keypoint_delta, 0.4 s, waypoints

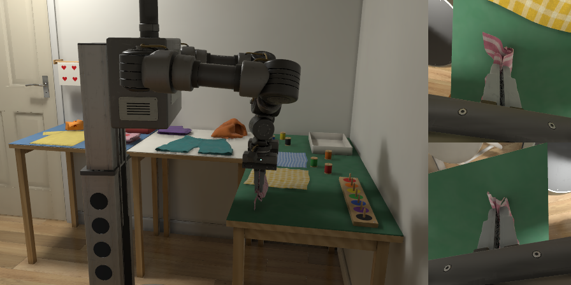R 154 481 1264, 0 100 0, -98 0 19, 4. L 186 481 1441, 0 100 0, 98 0 -18, 3. Base. Camera 1332, 0 25 97, 100 -1 0

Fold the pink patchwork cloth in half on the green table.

R508527498496500501505500499 L508528499495499500504499498 B500500500
